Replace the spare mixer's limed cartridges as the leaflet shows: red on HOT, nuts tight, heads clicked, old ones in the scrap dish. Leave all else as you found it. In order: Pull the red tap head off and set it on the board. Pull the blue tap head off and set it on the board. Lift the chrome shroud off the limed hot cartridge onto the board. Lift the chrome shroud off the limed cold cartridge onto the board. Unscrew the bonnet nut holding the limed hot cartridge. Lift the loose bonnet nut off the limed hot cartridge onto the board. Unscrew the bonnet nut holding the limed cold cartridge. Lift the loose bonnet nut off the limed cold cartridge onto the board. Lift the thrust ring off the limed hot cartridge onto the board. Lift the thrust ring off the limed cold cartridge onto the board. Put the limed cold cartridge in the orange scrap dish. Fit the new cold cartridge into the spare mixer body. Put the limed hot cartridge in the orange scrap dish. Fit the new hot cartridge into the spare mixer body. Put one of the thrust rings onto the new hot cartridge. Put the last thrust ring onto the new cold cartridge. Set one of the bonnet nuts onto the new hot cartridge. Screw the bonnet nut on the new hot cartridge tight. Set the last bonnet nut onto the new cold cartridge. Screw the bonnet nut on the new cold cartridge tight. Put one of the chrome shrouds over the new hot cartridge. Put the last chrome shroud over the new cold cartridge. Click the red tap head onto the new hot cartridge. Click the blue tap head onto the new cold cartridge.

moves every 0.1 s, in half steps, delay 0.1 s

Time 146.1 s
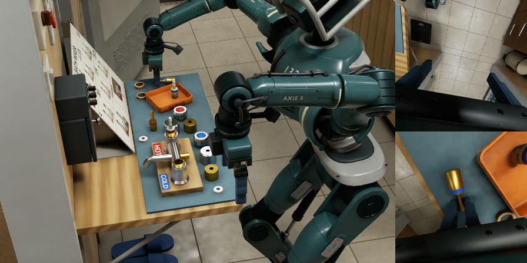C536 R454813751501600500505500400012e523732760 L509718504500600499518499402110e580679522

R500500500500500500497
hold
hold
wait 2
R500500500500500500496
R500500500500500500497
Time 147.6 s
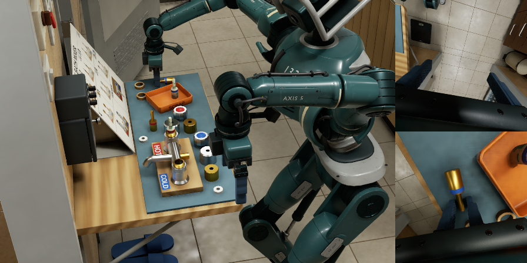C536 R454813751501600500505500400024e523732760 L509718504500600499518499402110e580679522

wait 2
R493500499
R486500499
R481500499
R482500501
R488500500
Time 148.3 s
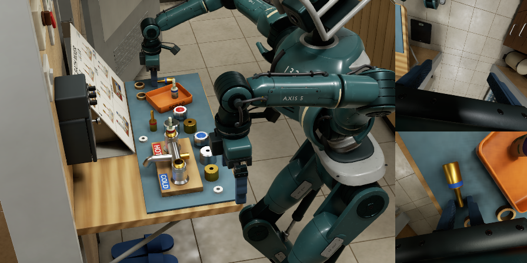C536 R451813751501600500505500400024e521731758 L509718504500600499518499402110e580679522

hold
hold
R500500500500500500486
hold
hold
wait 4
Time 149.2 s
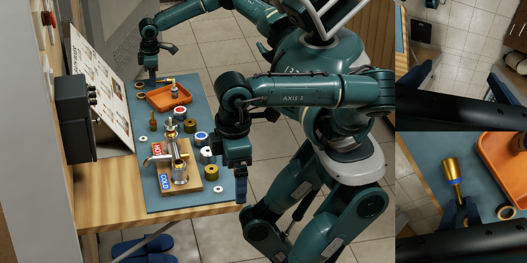C536 R450813751501600500505500400015e520731758 L509718504500600499518499402110e580679522

hold
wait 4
R500492500
R500486500
R500482500
R502482499
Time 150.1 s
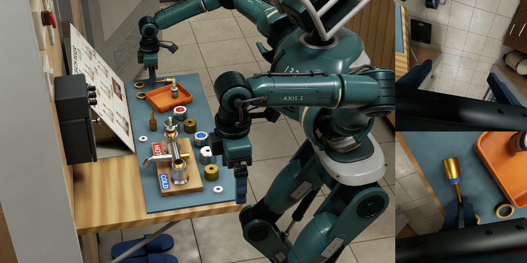C536 R450811751501600500505500400010e520731758 L509718504500600499518499402110e580679522

R500482500
R501484502
R501484502
R500484500
R500482500
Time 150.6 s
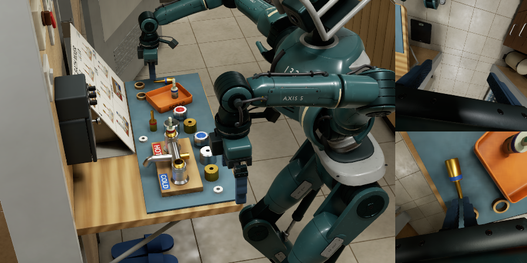C536 R450806751501600500505500400010e521731759 L509718504500600499518499402110e580679522

R500482500
R500482500
R500484500
R500484500
R500484500
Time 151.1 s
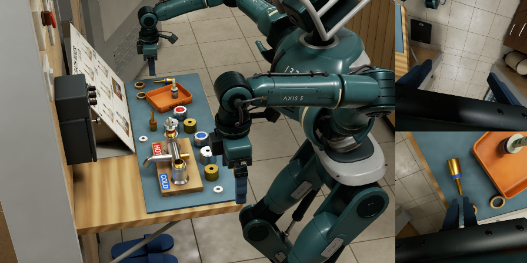C536 R450802751501600500505500400010e522730759 L509718504500600499518499402110e580679522

R500482500
R500482500
R500484500
R500486500
R500490500
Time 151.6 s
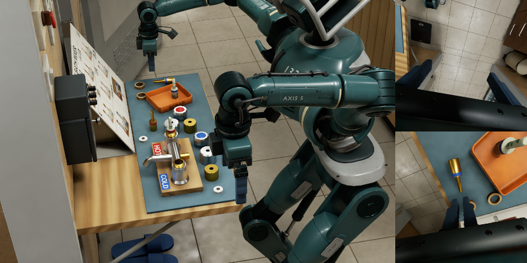C536 R450797751501600500505500400010e523729759 L509718504500600499518499402110e580679522

hold
hold
hold
R502518499500500500514
R502538499
R500552500
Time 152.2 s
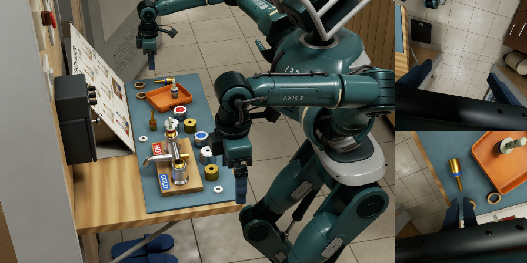C536 R450798751501600500505500400013e523730759 L509718504500600499518499402110e580679522

R498554501
R500552500
R500546500
R500530500
R500514500
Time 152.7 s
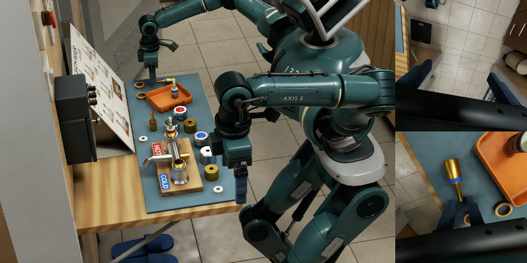C536 R450811751501600500505500400024e521732758 L509718504500600499518499402110e580679522

R500504500
hold
hold
R500500500500500500485
hold
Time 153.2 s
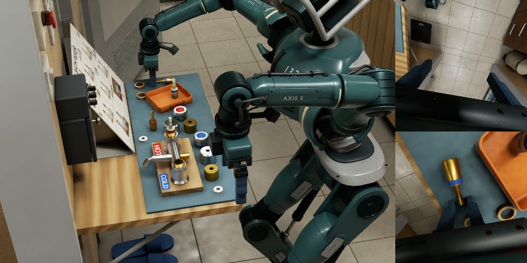C536 R450813751501600500505500400024e520732758 L509718504500600499518499402110e580679522

hold
hold
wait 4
R500492500
R500486500
R500482500
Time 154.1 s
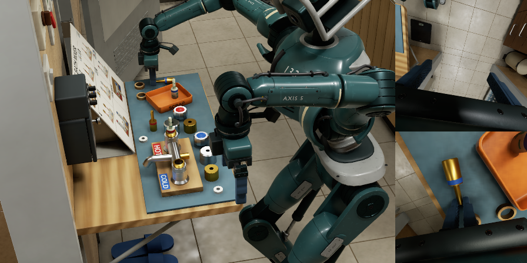C536 R450813751501600500505500400010e520732758 L509718504500600499518499402110e580679522

R500482500
R500480500
R500482500
R500482500
R500482500
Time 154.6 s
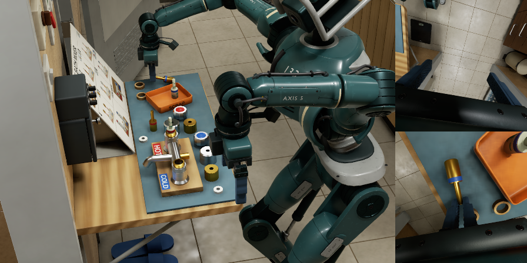C536 R450808751501600500505500400010e522732759 L509718504500600499518499402110e580679522

R500482500
R500482500
R500482500
R500482500
R502482499
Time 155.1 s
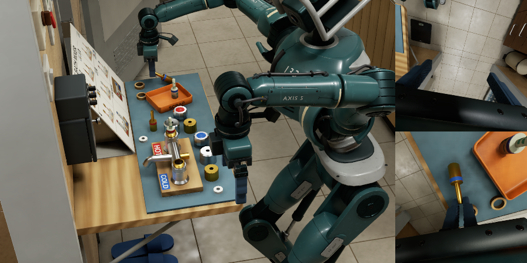C536 R450803751501600500505500400010e523731759 L509718504500600499518499402110e580679522

R500482500
R500482500
R500484500
R500484500
R500484500
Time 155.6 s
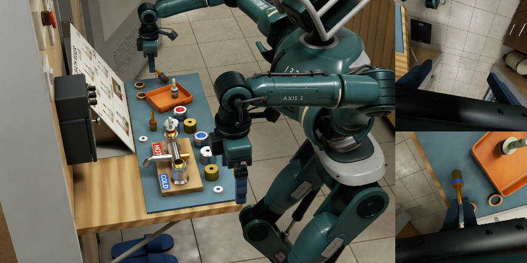C536 R450799751501600500505500400010e523730759 L509718504500600499518499402110e580679522

R500488500
hold
hold
hold
R506498499500500509500
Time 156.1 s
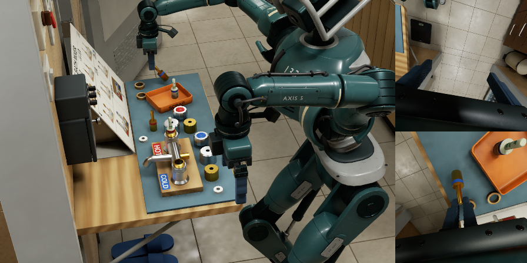C536 R450796751501600500505500400009e524730760 L509718504500600499518499402110e580679522

R512496500500500521500
R519494501499500528500
R522494502499500532500
R522494502499500535500
R523496501497500536500
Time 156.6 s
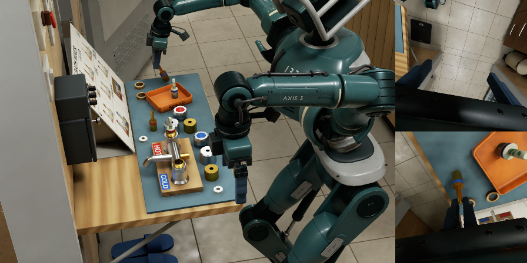C536 R454796751479598500504501400010e537734764 L509718504500600499518499402110e580679522

R524498503497500536500e593536508
R524500503497500536500
R520498498498500530500
R518502499499500523500
R511506499
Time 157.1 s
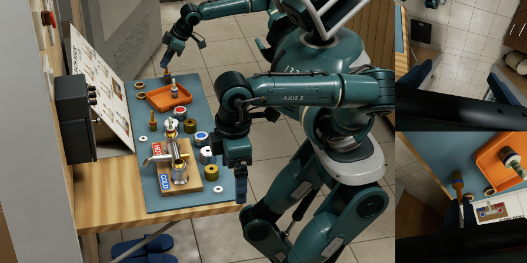C536 R460795751450587498504500400009e559742766 L509718504500600499518499402110e580679522

R505514502
R500512500500500500500
R498508501
hold
hold
hold
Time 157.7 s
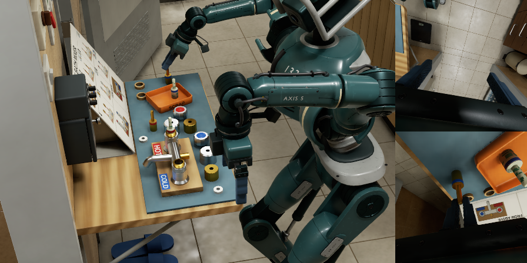C536 R460797751447585498504500400010e563743766 L509718504500600499518499402110e580679522

R501508502
R501510502500500500519
hold
hold
hold
R502500499499500498500
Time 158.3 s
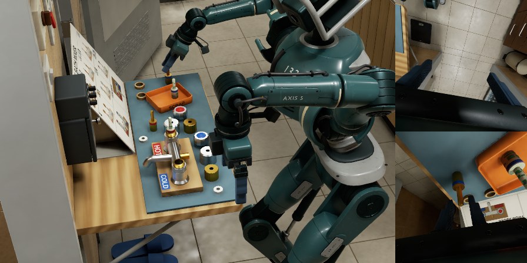C536 R461798751447585498504500400029e563743766 L509718504500600499518499402110e580679522

R502500499500500487500
R503500501502500474500
R504500498502500470500
R504500500502500470500
R504498500502500470500
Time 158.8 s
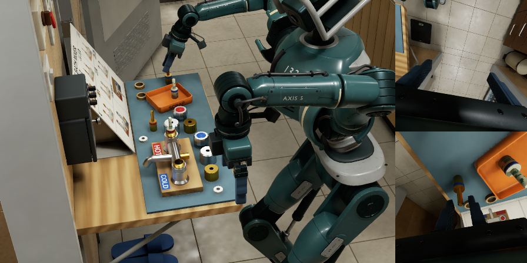C536 R461798751462593498504500400029e557741767 L509718504500600499518499402110e580679522

R504498500502500470500
R506498499502500470500
R504498500502500470500
R504496500502500467500
R504496500503500471500
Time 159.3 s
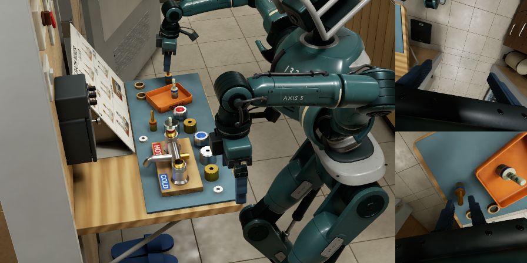C536 R463797751489599500504500400029e543736766 L509718504500600499518499402110e580679522

R504498500502500483500
R503500501501500493500
hold
hold
R501522502
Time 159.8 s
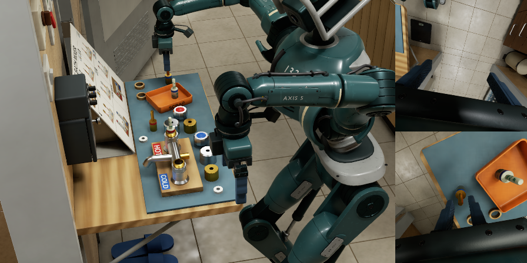C536 R463797751501600501505501400029e536734764 L509718504500600499518499402110e580679522

R504542503
R504538503
R500518500
hold
hold
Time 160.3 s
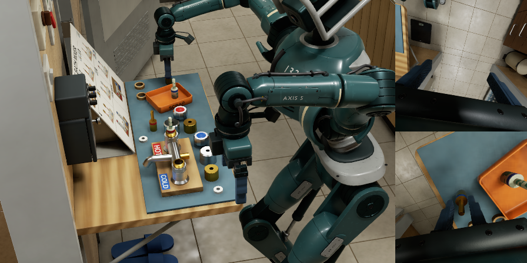C536 R464804751501600501505501400029e536734764 L509718504500600499518499402110e580679522

R500500500500500500472
hold
hold
hold
hold
hold
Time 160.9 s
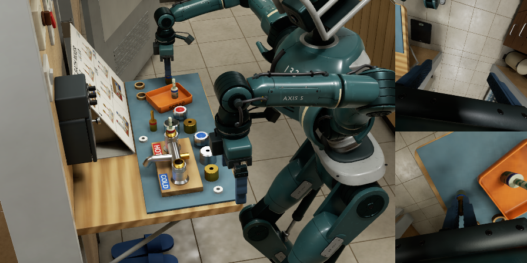C536 R464804751501600501505501400009e536734764 L509718504500600499518499402110e580679522

hold
hold
R501476502
R502450499
R500426488500498500500
R502412474
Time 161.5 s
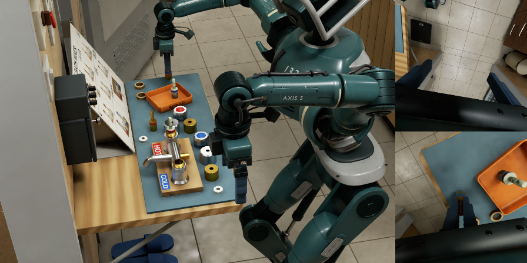C536 R464797751501600501505501400009e537734764 L509718504500600499518499402110e580679522

R503410451500498500500
R506420431500498500500
R508432414500496500500
R508444407
R510454401499498498500
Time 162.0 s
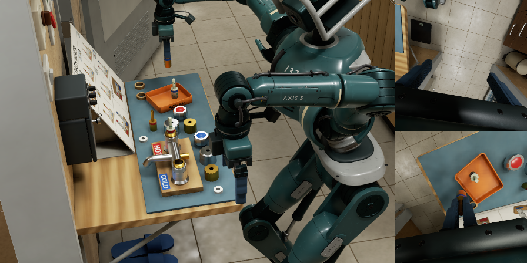C536 R465776735500600501507501400009e534732764 L509718504500600499518499402110e580679522

R508460398499498498500e458470482
R508466393e455462479
R508470393498498501500
R510478392497496499500
R509482391499496498500
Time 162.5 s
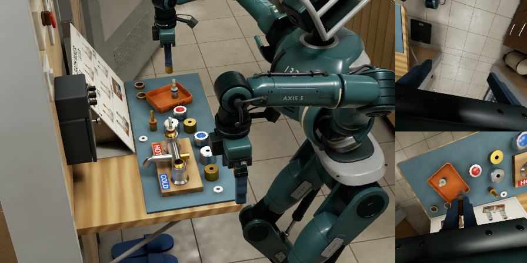C536 R467767707500600501509501400009e523724759 L509718504500600499518499402110e580679522

R509484391
R509488391500498500500
R509492391498498501500e442462443
R509494391498498501500
R508494389498498501500
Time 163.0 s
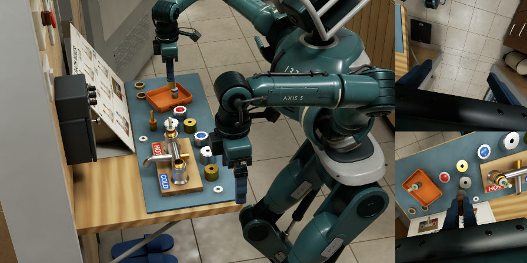C536 R470764678500600501511501401009e506715746 L509718504500600499518499402110e580679522

R508498389499496498500
R509504391
R509506391498498501500e454478411
R509510391498498501500e459480408
R509512391e463488404
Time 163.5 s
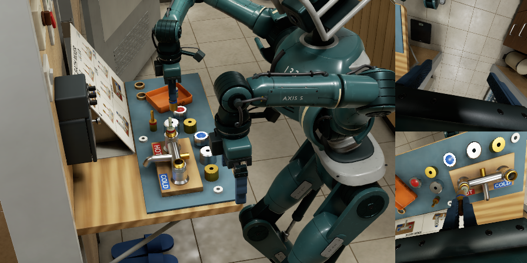C536 R472764649500600501513501401009e492708724 L509718504500600499518499402110e580679522

R508518393500498500500e467498402
R508524393498496501500e473502401
R507534396
R507546405498498501500
R505554429500498500500
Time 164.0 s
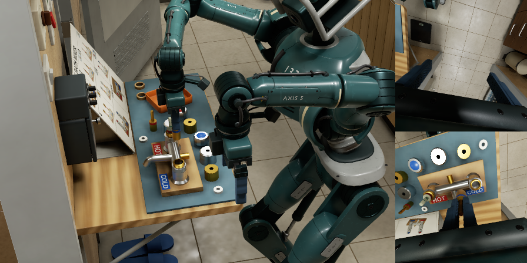C536 R475771621501600501515501401009e484708697 L509718504500600499518499402110e580679522

R501554456
R498536480498498501500
hold
hold
hold
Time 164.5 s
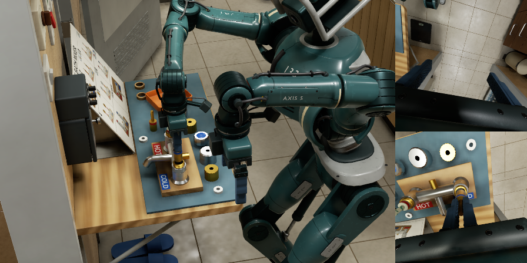C536 R475780612500600500517500401009e481713686 L509718504500600499518499402110e580679522

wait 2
R501506502
R501514502
R501518502
R500514500
R500508500
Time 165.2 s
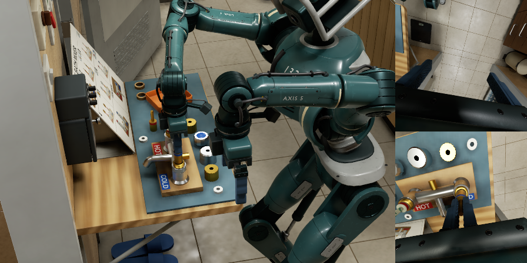C536 R475783613500600500517500401009e481715687 L509718504500600499518499402110e580679522

hold
hold
R500518500
R500532500e497512495
R500528500e499506494
